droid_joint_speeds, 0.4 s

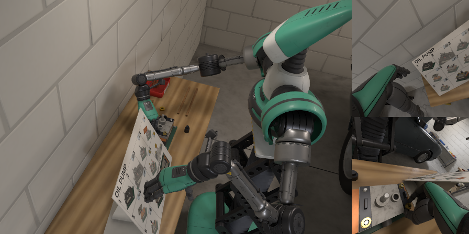R joints 59 16 -57 57 89 -92 -93, 488 -49 88, 0 0 -100, -57 82 0, 7, tips 15 31 124, 16 63 125, 7 43 68, -10 40 62, -21 40 56. L joints 2 57 41 118 66 -101 4, 373 465 342, 0 0 -100, -100 0 0, 96, tips 15 12 123, 21 -106 124, 4 -106 125, -13 -107 122, -28 -104 102. Torso joints 370. Base. Camera 390 1023 1132, 0 -74 -67, -99 -9 11

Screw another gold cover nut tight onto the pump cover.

[0.01, -0.02, 0.01, -0.03, -0.01, -0.03, -0.03, 1.00, 0.001, 0.013, -0.003, 0.001, -0.013, -0.003, -0.001, 0.003, 0.003, 0.000, 0.001, 0.001, 0.000, 0.000, 0.000, 0.00, 0.00, -0.01, 0.00, 0.00, 0.00, 0.00, 0.00, 0.000, 0.000, 0.000, 0.000, 0.000, 0.000, 0.000, 0.000, 0.000, 0.000, 0.000, 0.000, 0.000, 0.000, 0.000, 0.000, 0.000, 0.000, 0.000]
